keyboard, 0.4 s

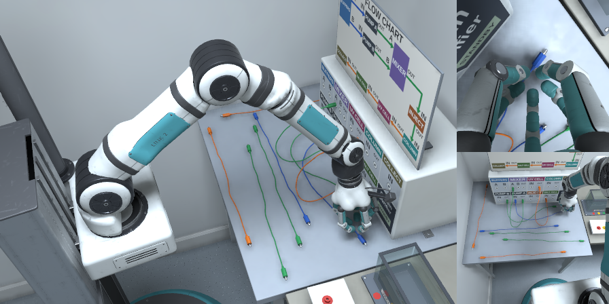R 226 1118 780, 15 97 -17, -98 13 -12, 23, tips 0 -20 146, 18 -6 146, 12 16 146, -12 16 147, -19 -6 146. Camera 1170, -7 72 69, 99 10 0

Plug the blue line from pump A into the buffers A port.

> d9 f25 s12 e1
